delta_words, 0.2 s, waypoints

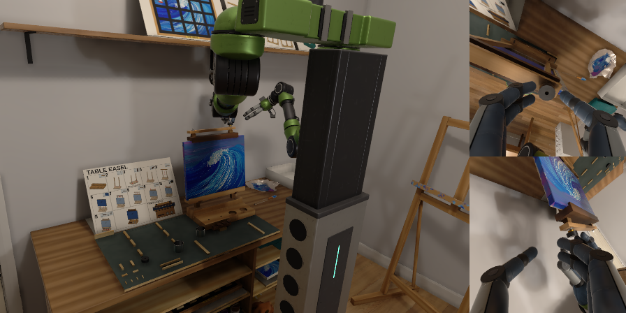R 85 287 1665, -81 58 -9, -12 -31 -94, 30, tips 0 -25 146, 12 23 146, -12 23 146. L -7 299 1603, 8 99 -11, 53 5 85, 37, tips 0 28 145, 12 -26 146, -12 -27 146. Base. Camera 773, 2 29 96, 100 -6 0

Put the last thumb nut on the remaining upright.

R right 0 open 1t500500500i500500500m500500500 L left 11 up 22 near 19 tipaway 2 cw 1 tipright 1 open 1t500500500i500500500m500500500
